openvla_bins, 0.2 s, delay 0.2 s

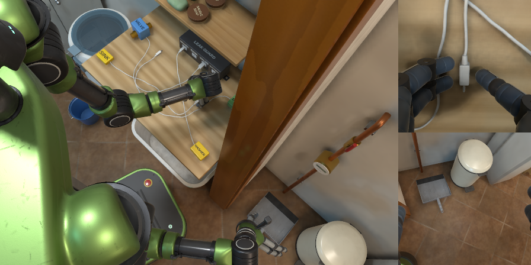R 231 339 1085, 63 22 75, 47 66 -59, 126, tips 0 -75 146, 12 74 147, -12 74 147. L -10 -141 1389, -2 36 93, -66 -70 26, 23, tips 0 21 145, 12 -19 147, -12 -19 147. Base. Camera 1271, 2 -36 -93

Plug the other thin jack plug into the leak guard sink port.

128 128 128 128 128 128 255 128 128 128 128 128 128 128 128 128 128 128 129 128 128 128 45 128 128 128 128 128 128 128 128 128 128 128 128
